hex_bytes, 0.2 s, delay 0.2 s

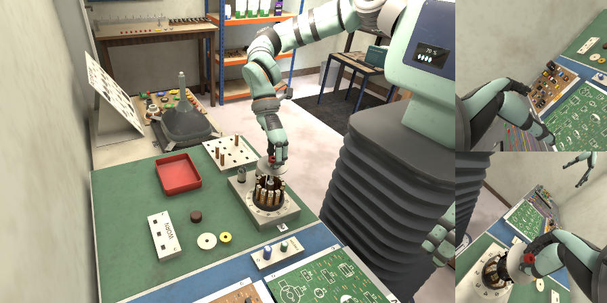R 118 398 510, 0 100 0, 26 0 -97, 16, tips 13 25 104, 20 52 105, 5 54 105. L 263 245 187, 0 100 0, 90 0 43, 81, tips 13 10 103, 18 -89 104, 3 -90 105. Base. Camera 562, 1 59 81, 100 -2 0

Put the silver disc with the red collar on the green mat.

5CC7E9879800800800FD58008008008008008008008008008037FC801800800800000800800800800800800800800800800800800
